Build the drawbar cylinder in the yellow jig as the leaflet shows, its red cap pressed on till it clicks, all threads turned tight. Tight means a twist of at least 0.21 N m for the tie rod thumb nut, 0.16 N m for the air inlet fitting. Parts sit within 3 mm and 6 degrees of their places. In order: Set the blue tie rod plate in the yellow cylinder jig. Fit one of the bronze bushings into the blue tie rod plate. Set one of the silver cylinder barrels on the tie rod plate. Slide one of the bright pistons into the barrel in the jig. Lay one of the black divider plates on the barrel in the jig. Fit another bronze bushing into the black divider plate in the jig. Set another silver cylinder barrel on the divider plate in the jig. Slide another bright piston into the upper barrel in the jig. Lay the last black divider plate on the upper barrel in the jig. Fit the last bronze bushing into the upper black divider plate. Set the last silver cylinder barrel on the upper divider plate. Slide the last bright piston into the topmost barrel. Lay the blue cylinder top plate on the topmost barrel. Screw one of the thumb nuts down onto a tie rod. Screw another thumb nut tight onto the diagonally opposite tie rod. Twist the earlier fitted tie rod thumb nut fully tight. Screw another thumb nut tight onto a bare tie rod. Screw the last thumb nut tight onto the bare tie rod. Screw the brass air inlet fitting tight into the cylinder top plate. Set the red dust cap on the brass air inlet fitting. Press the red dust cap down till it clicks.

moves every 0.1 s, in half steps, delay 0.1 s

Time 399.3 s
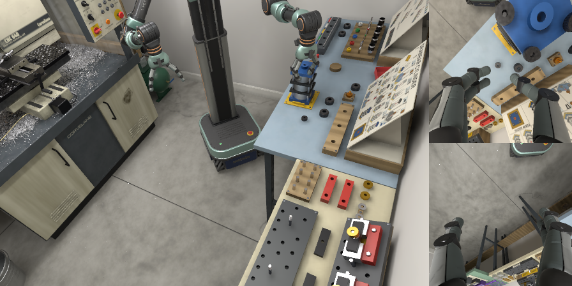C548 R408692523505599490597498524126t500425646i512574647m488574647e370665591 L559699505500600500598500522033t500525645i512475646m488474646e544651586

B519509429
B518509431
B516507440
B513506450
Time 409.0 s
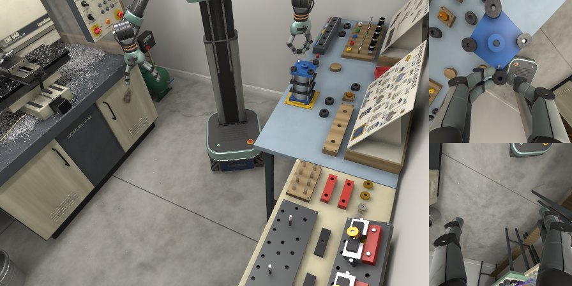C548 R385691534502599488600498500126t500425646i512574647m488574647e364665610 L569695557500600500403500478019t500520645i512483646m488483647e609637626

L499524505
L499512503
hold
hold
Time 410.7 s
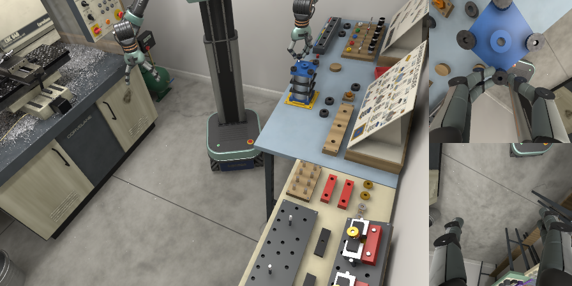C548 R385692533502599489600498500126t500425646i512574647m488574647e364665610 L570702555500600500403500475019t500520645i512483646m488483647e603649627

L501512502
hold
hold
hold
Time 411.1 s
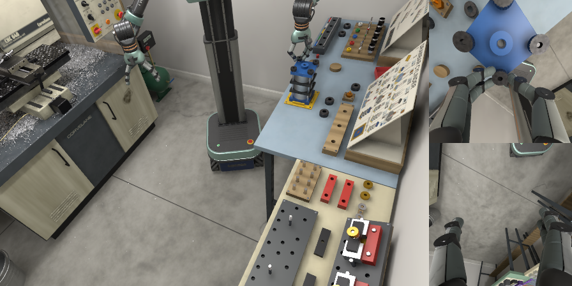C548 R385691533502599488600498500126t500425646i512574647m488574647e364665610 L570704555500600500403500475019t500520645i512484646m488483646e601651628

hold
L499498503
L499496503500506500500
L499496503500544500500
L499498503500586500500
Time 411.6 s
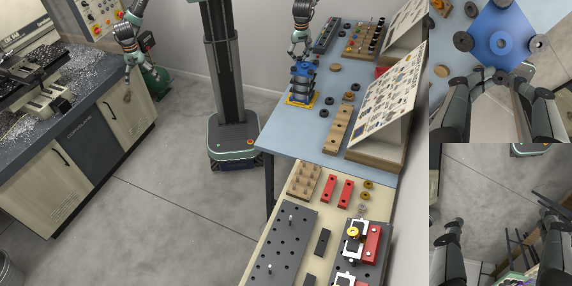C548 R385692533502599489600498500126t500425646i512574647m488574647e364665610 L570703555500600500402500480019t500520645i512484646m488483646e601651628

L499498503500606500500
L499498503500610500500t500489496m500508498
L500498504500612500500
L500498504500612500500
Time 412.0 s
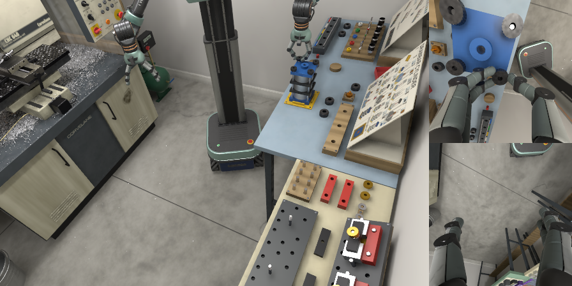C548 R385691533502599489600498500126t500425646i512574647m488574647e364665610 L570703555501600500422501562019t500520645i512484646m488483647e602650628

L500498504501610502500
L502498503501610502500
L502498503500612500500
L502498503500610500500
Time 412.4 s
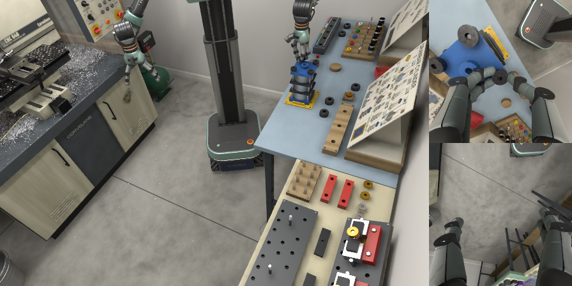C548 R385692533502599489600498500126t500425646i512574647m488574647e364665610 L570703555500600500490500600019t500520645i512483646m488483647e602649628

L502498503500610500500
L504498502500610500500
L504498502500610500500
L504498502500610500500
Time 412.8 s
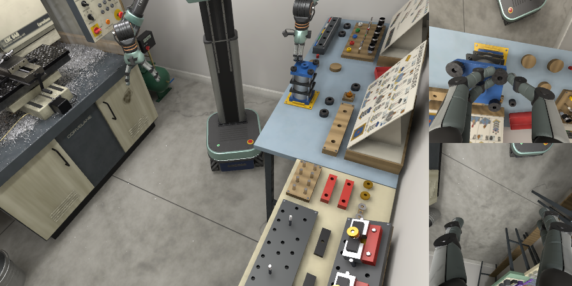C548 R385692533502599489600498500126t500425646i512574647m488574647e364665610 L570703555500600500566500575019t500519645i512483646m488483647e603648628

L503498501500610500500
L503498501500610500500
L503498501500610500500
L503498501500608500500
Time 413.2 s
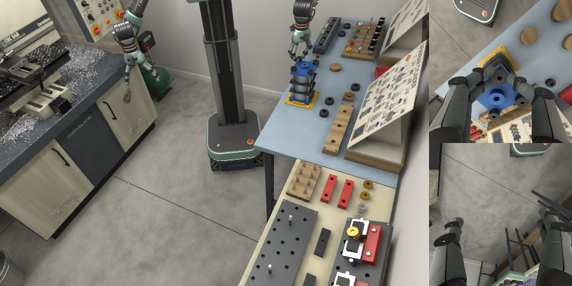C548 R385692533502599489600498500126t500425646i512574647m488574647e364665610 L571704555500600500600500504019t500519645i512483646m488483647e603649628

L502498499499608498500
L500498500499610498500
L500498500500610500500
L500498500500610500500
